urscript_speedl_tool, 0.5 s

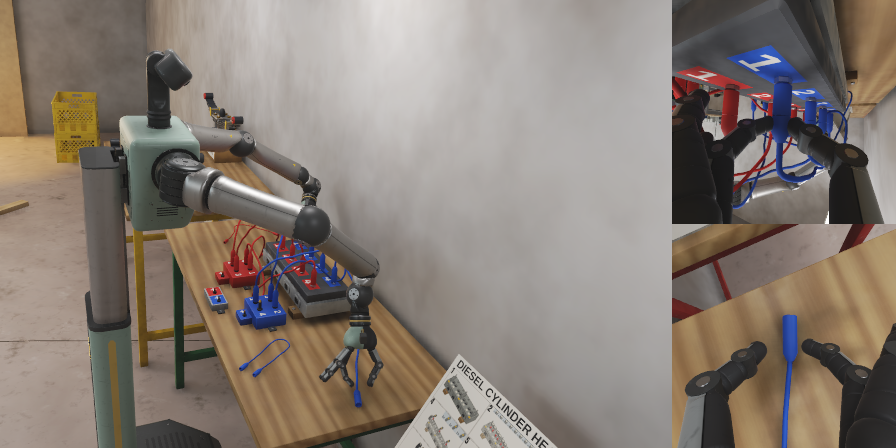R 156 973 1263, 8 84 -54, -99 2 -11, 34, tips 0 -27 145, 23 101 131, 0 25 146, -23 103 129. L -48 869 1985, -7 55 -83, 100 -2 -10, 10, tips 0 11 143, 23 -77 145, 0 -16 146, -23 -81 144. Base. Camera 1026, 3 38 92, 100 -9 0

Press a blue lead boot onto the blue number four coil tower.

speedl(in_tool([-0.006, 0.014, 0.021, -0.06, -0.06, 0.11]), a=5) # right
rq_move(186) # right
set_thumb([0.000, 0.000, 0.000]) # right
set_index([0.000, 0.000, 0.000]) # right
set_middle([0.000, 0.000, 0.000]) # right
set_ring([0.000, 0.000, 0.000]) # right
speedl(in_tool([-0.001, 0.000, -0.001, 0.00, 0.00, 0.00]), a=5) # left
rq_move(255) # left
set_thumb([0.000, 0.000, 0.000]) # left
set_index([0.000, 0.000, 0.000]) # left
set_middle([0.000, 0.000, 0.000]) # left
set_ring([0.000, 0.000, 0.000]) # left
set_base([0.000, 0.000, 0.000])
